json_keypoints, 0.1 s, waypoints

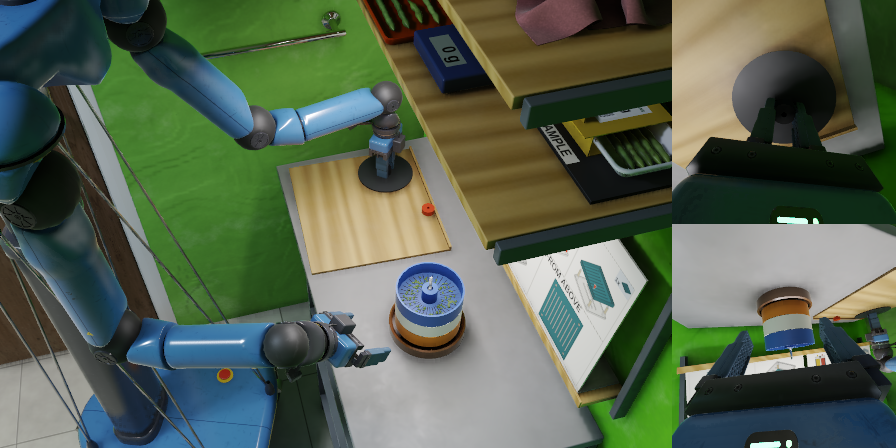R 520 -118 135, 51 55 -66, -73 68 0, 94. L 521 457 32, 0 0 -100, 35 94 0, 27. Base. Camera 599 -849 1258, -11 67 -74, 99 12 -4
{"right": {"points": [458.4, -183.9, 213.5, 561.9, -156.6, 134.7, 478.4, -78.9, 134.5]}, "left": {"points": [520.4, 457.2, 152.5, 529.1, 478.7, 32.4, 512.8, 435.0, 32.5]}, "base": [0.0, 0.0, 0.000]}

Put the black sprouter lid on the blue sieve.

{"right": {"points": [457.7, -183.5, 214.4, 561.2, -158.1, 135.0, 478.8, -79.3, 134.7]}, "left": {"points": [519.1, 455.5, 163.8, 524.8, 464.0, 43.8, 517.8, 445.3, 43.8]}, "base": [0.0, -0.1, 0.000]}
